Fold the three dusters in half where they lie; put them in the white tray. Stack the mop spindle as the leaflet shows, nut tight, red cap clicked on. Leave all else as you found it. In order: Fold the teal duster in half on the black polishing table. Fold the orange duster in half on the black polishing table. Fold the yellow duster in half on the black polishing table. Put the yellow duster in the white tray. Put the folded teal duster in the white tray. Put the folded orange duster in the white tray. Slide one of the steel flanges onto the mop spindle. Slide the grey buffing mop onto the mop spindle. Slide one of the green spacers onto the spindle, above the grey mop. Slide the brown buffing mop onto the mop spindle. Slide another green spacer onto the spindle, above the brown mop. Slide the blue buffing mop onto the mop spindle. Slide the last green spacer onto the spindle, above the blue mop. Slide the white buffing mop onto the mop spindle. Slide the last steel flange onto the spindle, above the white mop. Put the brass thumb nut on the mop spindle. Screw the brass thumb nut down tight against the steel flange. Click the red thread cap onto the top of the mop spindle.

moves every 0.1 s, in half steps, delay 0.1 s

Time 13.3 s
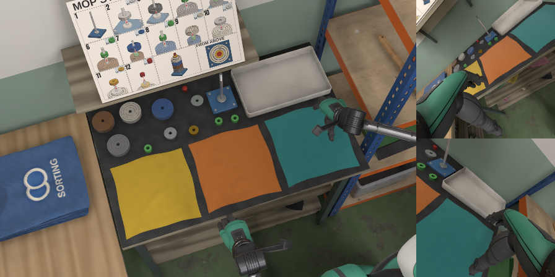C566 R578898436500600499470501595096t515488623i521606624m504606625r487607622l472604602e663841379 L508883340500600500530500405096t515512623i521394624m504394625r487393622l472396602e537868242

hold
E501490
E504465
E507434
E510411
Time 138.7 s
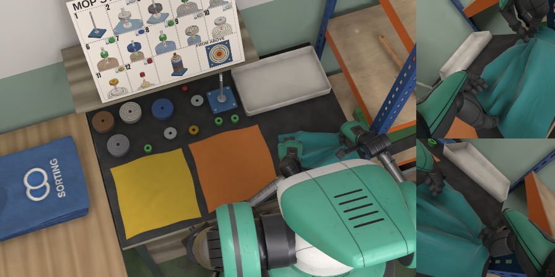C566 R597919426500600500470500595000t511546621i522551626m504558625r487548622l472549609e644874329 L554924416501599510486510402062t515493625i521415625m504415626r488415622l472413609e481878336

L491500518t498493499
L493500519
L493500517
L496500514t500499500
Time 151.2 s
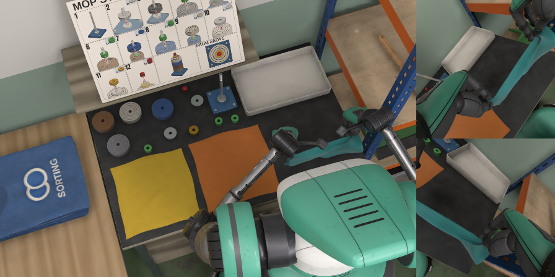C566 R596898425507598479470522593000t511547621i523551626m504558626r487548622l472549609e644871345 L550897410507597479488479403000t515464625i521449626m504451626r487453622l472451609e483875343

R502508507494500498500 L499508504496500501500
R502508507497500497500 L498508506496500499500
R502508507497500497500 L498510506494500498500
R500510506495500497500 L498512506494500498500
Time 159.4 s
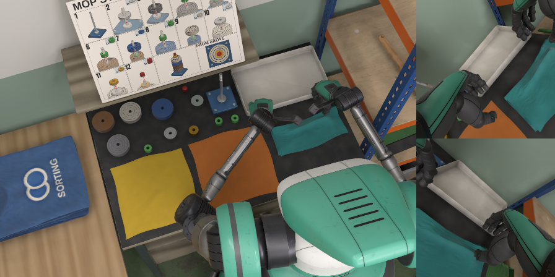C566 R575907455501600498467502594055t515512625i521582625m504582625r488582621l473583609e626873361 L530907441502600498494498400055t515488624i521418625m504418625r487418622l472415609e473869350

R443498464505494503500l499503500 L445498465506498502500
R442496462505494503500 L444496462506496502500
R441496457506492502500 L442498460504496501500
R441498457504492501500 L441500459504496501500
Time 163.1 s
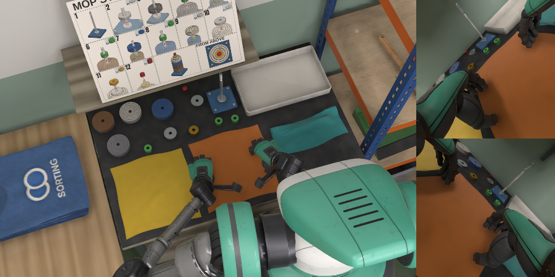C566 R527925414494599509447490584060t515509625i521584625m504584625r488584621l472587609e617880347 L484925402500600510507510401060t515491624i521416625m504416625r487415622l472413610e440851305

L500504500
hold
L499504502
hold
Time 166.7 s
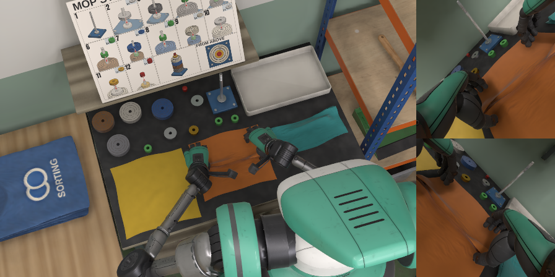C566 R523925426494599509448489585058t515510625i521584625m504584625r488584621l472587609e611878355 L480925413498599511506511401060t515492624i521416625m504416625r487415622l472413610e442855312

R499502502497500497500t500505500i500495500r500495500l500495500 L499502502494500498500t500495500i500505500m500505500r500505500l500503500
R500502500495500497500t500505500i500495500m500496500r500495500l500495500 L499502502496500499500t500495500i500505500m500505500r500505500l500503500
Ri500495500m500496500r500495500l500494500 L500502500496500499500t500496500i500505500m500505500r500505500l500503500
R500500500496500499500t500505500i500495500m500496500r500495500l500495500 L500502500494500498500t500496500i500505500m500505500r500505500l500503500
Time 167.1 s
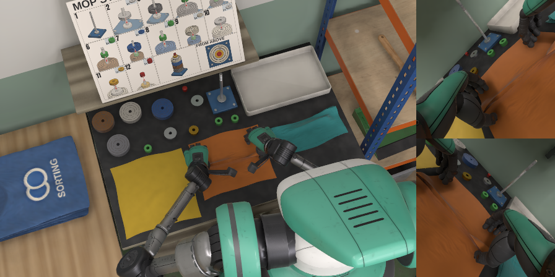C566 R524926426497600506447493584048t515514624i521577625m504578625r488577621l472579609e610877356 L480925413499600507507508400049t515487624i521423625m504423625r487422622l473419610e442855313

R500500500497500497500t500504500i500495500m500496500r500495500l500495500 Lt500495500i500505500m500505500r500505500l500503500
R500500500497500497500t500504500i500495500m500496500r500495500l500494500 L500500500496500499500t500495500i500505500m500505500r500506500l500503500
R501500498t500504500i500495500m500496500r500495500l501495500 L501500498t500495500i500505500m500505500r500506500l500503500
Rt500504500i500495500m500496500r500495500l501495500 L501500498t500495500i500505500m500505500r500506500l500503500
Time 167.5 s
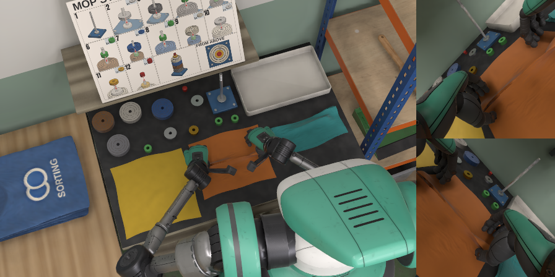C566 R524926425499600504447496585037t515519624i521570625m504573625r488571621l472571609e609877357 L480925413500600504507504400038t515483625i521429625m504430625r487429622l473422610e442854314

R503500497498500499500t500504500i500495500m500496500r500495500l500495500 L501500496t500495500i500505500m500505500r500506500l500503500
R503500495t500504500i500495500m500496500r500495500l500495500 L501500496498500499500t500494500i500505500m500505500r500506500l500503500
R503500495t500504500i500495500m500496500r500495500l500495500 L499500496t500494500i500505500m500505500r500506500l500504500
R503500495t500505500i500495500m500496500r500495500l500495500 L500500494t500494500i500505500m500505500r500506500l500504500
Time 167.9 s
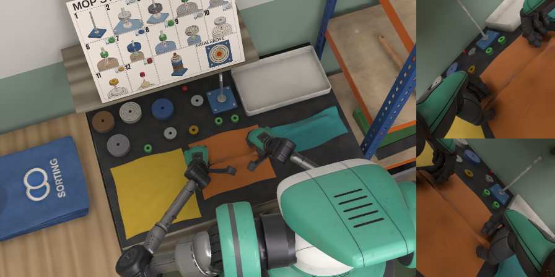C566 R524926425499600503447497585027t515523624i521564625m504568625r488564622l472565609e610877356 L480925412500600503507503400026t515477625i521436625m504436625r487437622l472426610e441854314

R503500495t500505500i500495500m500496500r500495500l500495500 L500500492t500494500i500505500m500505500r500506500l500504500
R503500495t500505500i500495500m500496500r500495500l500495500 L502500492t500494500i500506500m500505500r500506500l500505500
R504500493t500505500i500495500m500496500r500495500l500495500 L502500492t500494500i500506500m500505500r500506500l500505500
R504500493498500499500t500505500i500494500m500496500r500495500l500495500 L500500492498500499500t500494500i500506500m500505500r500506500l500506500
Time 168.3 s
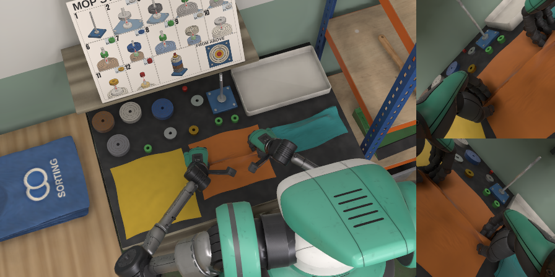C566 R525926423499600503447497585016t515529624i521557626m504562625r488558622l472559609e611878355 L480925411500600503507503400012t515470625i521442626m504442625r487445622l472432610e441853313

R505500491t500505500i500494500m500496500r500495500l500495500 L501500490t500494500i500506500m500505500r500506499l500506500
R506500491t500505500i500494499m500496500r500495500l500495500 L501500490t500494500i500507499m500505500r500506499l500506500
R507502489t499505500i500494498m500496500r500495500l501495500 L501500488t500493500i500508498m500506500l500506500
R507502489t499505500i500495499m500496500r500495500l501496500 L500502485t500492499i500503499m500506500l501507499
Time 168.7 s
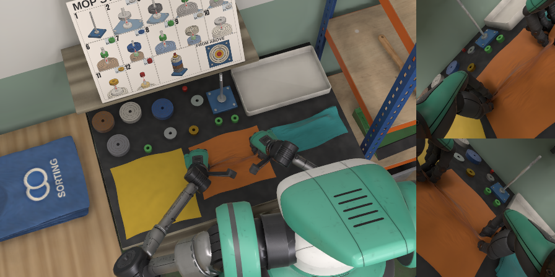C566 R526926422499600502447498585004t516535625i521551626m504557625r488551622l472552609e612878354 L480925409501600502507502400002t515465625i522447626m504448626r487452621l472440610e440852312

R506500491t499506500m500496500 L499502487t500491499m500505499l501507499
Rt500506499i500499499m500496500 Lt501487496i499508497m500505497l501508500
Rt500508499i499499499m500496500 Lt501480493i498513495m501507496
Rt500508499m500495500 Lt502474489i498516493m501509495
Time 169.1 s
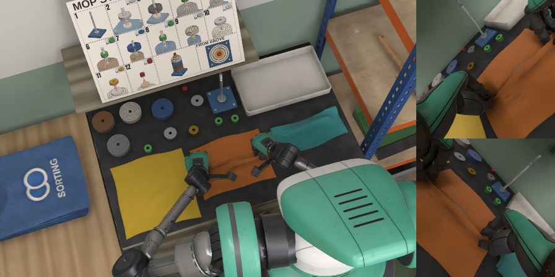C566 R527926420499600502447498585000t515538625i522553626m504553625r487548622l473549609e613878353 L480925407501600502507502400000t515463626i522448626m503449627r487453621l472449610e440852311

Rt500503499m500494500
Rt500506498m500498499
Rt500514495i500492497m500496497
Rt501522492i499488496m500495496
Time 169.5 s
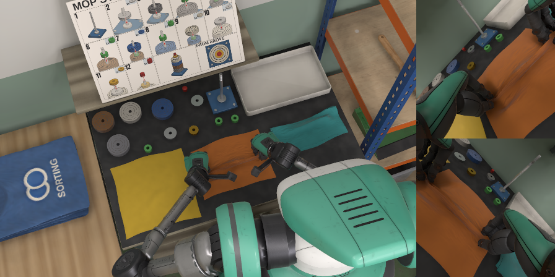C566 R527926420499600502447498585000t516538625i521554626m504552626r488547622l473549609e613878353 L480925407500600502507502400000t517464626i524450626m503449627r487453621l473451609e440852311

Rt502525490i499487495m500493496
hold
hold
R500492500i498487495 L501494498
R502482501499500498500 L501484498498500501500
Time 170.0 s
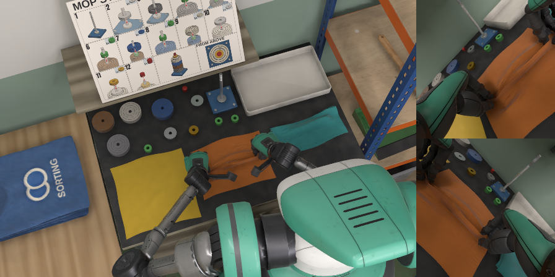C566 R527926420499600502447498585000t516540625i522553626m503551625r488547622l473549609e613878353 L480925407500600502507502400000t517464626i524450626m503449627r487453621l473451609e440851311

R502474501 L500476500
R500472500 L502474501498500501500
R500472500498502499500 L501472498
R501470498 L501470496498500499500
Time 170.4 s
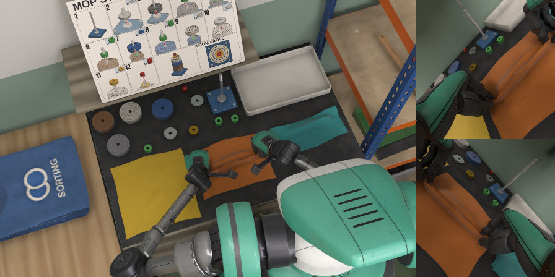C566 R527921420500600501447499585000t516540625i522553626m503551625r488547622l473549609e612878355 L481920406500600500507500400000t517464626i524450625m503450626r487453621l473451609e438849311

R501470496496500499500e509490521 L502470494496500499500
R502470494e516486531 L504468493496500499500
R504468493496500499500e512488524 L505468491496500499500
R505468489494500498500 L506468487494500498500
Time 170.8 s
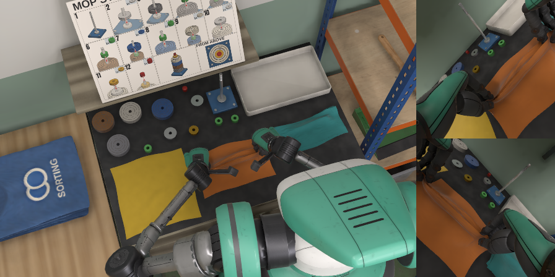C566 R527914419501600499447501585000t516540625i522553626m503551625r488547622l473549609e615876359 L481914405500600498507498400000t517464626i524450625m503450626r487453621l473451609e436845312

R506468485494500498500 L504468485494500498500
R505470483495500497500 L505470483494502498500
R505472483493500496500 L507472481494502498500
R507472483492500498500e506494516 L507474483494500498500
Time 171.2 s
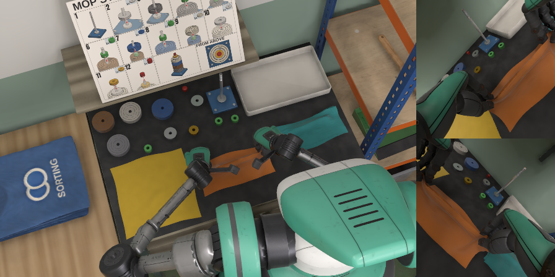C566 R528908416502600495448506585000t516540625i522553626m503551625r488547622l473549609e614875360 L482907401501600494507494400000t517464626i524450625m503450626r487453621l473451609e433839312

R507476483492500498500e511490522 L505476483492500498500
R506478485492500498500e509490519 L507478483492500498500
R506480485492500498500e503492511 L507480483492500498500
R507482483492500498500 L505482481492500498500
